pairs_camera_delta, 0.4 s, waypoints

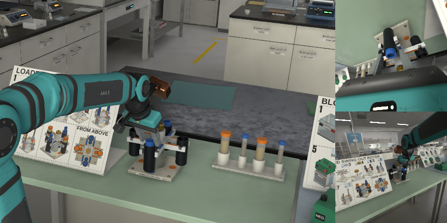R -54 86 1453, 20 69 70, -85 -24 47, 45. Camera 1570, 6 -92 -38

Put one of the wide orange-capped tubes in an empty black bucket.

position x=+56 y=-22 z=-4 rotation rx=-0.2 ry=+1.6 rz=+0.7 grip=+8
